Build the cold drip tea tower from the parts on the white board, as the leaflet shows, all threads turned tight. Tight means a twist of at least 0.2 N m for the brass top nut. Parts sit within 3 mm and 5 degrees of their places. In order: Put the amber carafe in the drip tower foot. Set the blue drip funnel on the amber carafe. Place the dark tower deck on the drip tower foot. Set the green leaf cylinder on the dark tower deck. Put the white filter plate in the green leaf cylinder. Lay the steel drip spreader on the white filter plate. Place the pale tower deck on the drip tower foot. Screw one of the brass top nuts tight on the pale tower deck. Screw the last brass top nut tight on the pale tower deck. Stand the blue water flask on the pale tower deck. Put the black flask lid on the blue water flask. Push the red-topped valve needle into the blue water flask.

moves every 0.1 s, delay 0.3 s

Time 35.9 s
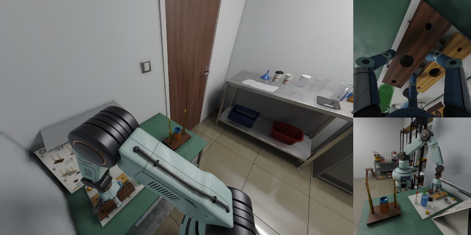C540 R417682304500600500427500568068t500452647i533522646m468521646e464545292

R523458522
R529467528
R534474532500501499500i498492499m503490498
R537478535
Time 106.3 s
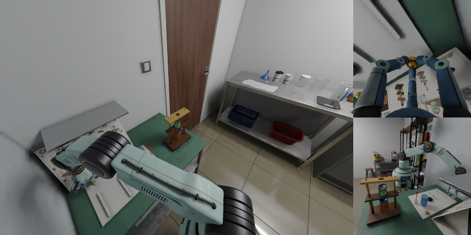C540 R381678324499600500405499533021t500483647i516509646m484510647e453567300

R538476527500491499500
R538476527500491499500
R538476527501491500500
R537476527501491500500
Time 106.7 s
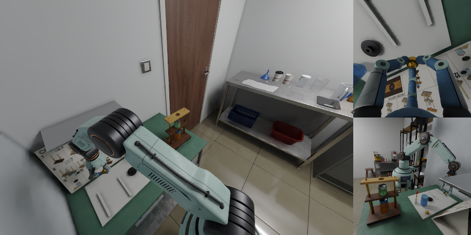C540 R398667336499600500402499519020t500483647i516509646m484510647e464553305

R538475527500491499500
R538476527500491499500
R538476527500491499500
R538476526500491499500
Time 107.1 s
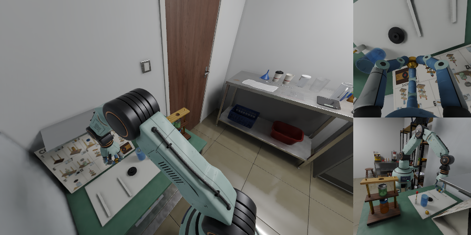C540 R415657347499600500400499506020t500483647i516509646m484510647e476542308

R537476526500491499500
R537476526501491499500
R538475527501491499500
R539476527500491500500
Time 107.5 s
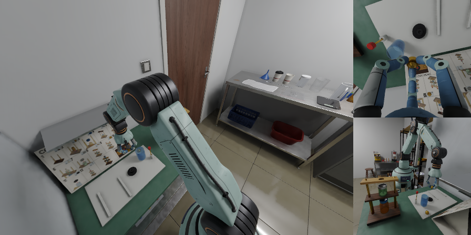C540 R432646358499600500400499492020t500483647i516509646m484510647e487534310

R538476526500491500500
R538476526500491499500
R538476527500491499500
R538476527501491499500
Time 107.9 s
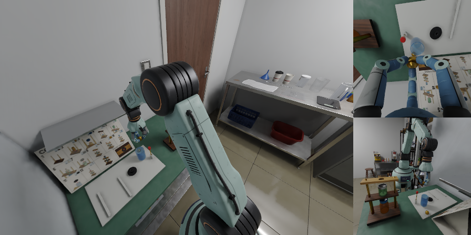C540 R449636369499600500402499478020t500483647i516509646m484510647e498529311

R538476527501491499500
R538476526500491500500
R537476526500491500500
R535479525501492499500
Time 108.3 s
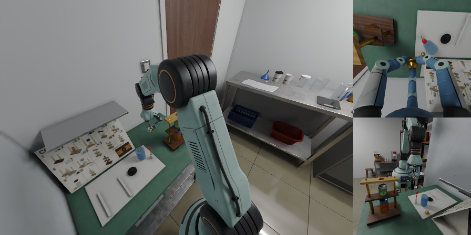C540 R466625381500600500406500465020t500483647i516509646m484510647e506526312

R532483522501493499500
R524491516500494499500
R513500509i483489490m520486488
R506504504500499500500
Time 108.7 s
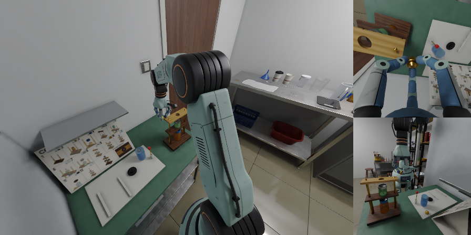C540 R482615391500600500412500453020t500483647i516509646m484510647e512526315

R503503502
R501501501
hold
hold
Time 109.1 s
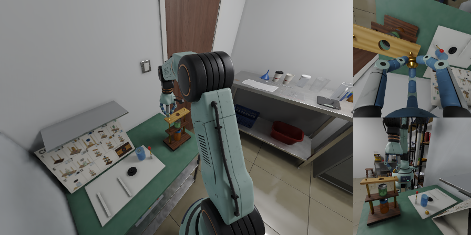C540 R488615395500600500414500449020t500483647i516509646m484510647e514526317

R500500500
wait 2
R500504500
R501508500
R501508500
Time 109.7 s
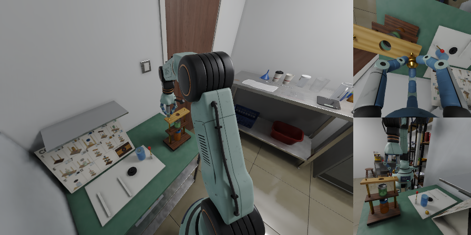C540 R488615395500600500414500449020t500483647i516509646m484510647e514526317

R501507500
R501506500
R500506500
R500506500
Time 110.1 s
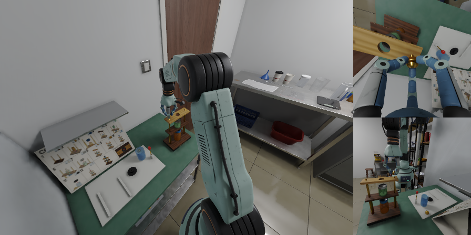C540 R488618395500600500414500449020t500483647i516509646m484510647e513527317

R500507500
R500506500
R500504500
R500502500
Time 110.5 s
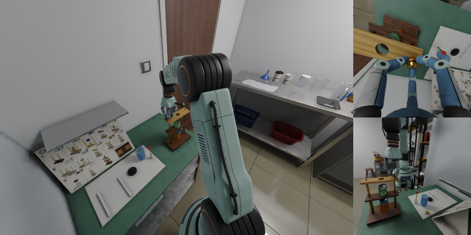C540 R488621395500600500414500449020t500483647i516509646m484510647e513528318

hold
hold
R500501500500521500500t499516493i482490490m519485488
R500501500500543500500
R500501500499552500500
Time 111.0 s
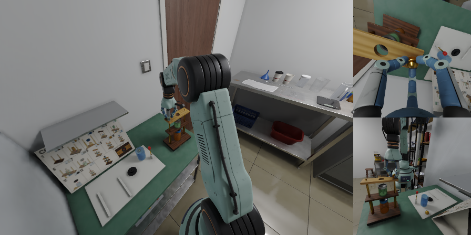C540 R488622395500600500414500449020t500483647i516509646m484510647e513528319

R500501500499554500500
R500501500499553501500
R501501500500553501500
R501501500500553500500
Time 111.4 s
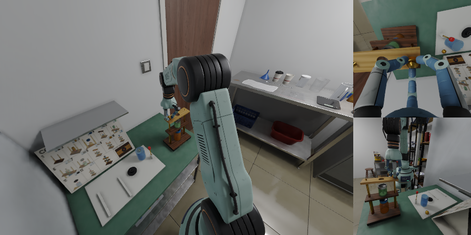C540 R488622395500600500400500507020t500483647i516509646m484510647e513528319

R500501501499553500500
R501501501499554501500
R501501501500553501500
R501501500500553500500
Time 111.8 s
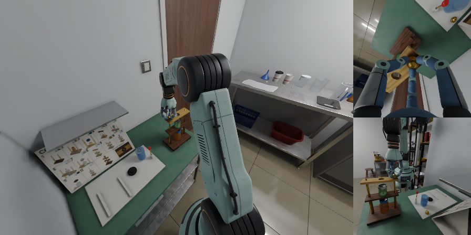C540 R488622395500600500435500576020t500483647i516509646m484510647e513528319

R501501500499552500500
R501501501499553501500
R502501500500553501500
R502501500500553500500
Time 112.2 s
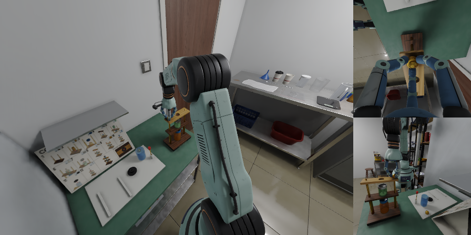C540 R488622395500600500509500600020t500483647i516509646m484510647e513528319

R501501500500553500500
R501501500500552500500
R502501500499553500500
R501501500499553500500t499517492i481492490m517486489
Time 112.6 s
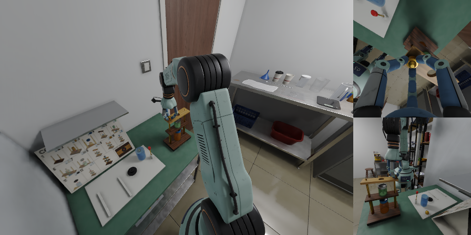C540 R488622395500600500578500563020t500483647i517508646m485510647e513528319

R501501500500553500500
R502501500500553500500
R502501499500553501500
R501501499499553500500
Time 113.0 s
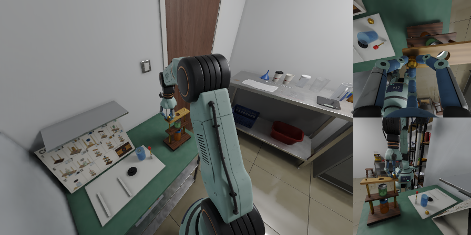C540 R488622395500600500599500490020t500482647i516508646m484509647e513528319

R501501499499549500500
R501501499500531500500
hold
hold
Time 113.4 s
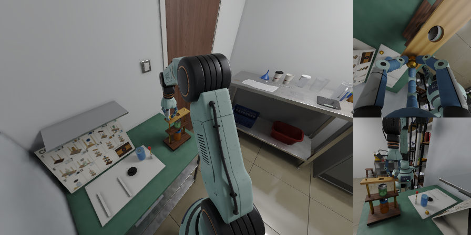C540 R488622395500600500563500422020t500482647i516509646m484509647e513528319

hold
R501501499499498500500t500509496i491495496m510493495
R501501499499492500500t500499500i500499500m501500500
R501501499500475499500t500498500i502501500m498501500
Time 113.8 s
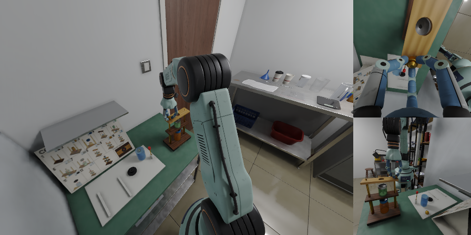C540 R488622395500600501548501412020t500482647i516509646m484509647e513528318

R500501499501458499500t500497500i504502500m497502500
R500501500500450500500t500494499i506504500m495504499
R500500500500448500500m496503499
R500500500501448500500t500498499i502502500m499502500
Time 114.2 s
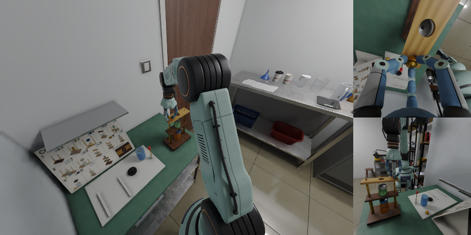C540 R488622395500600500569500428025t500479648i517509646m481509647e513528318

R500500500501449500500
R500500500500449499500
R500500500500449499500t500501500
R500500500500448500500
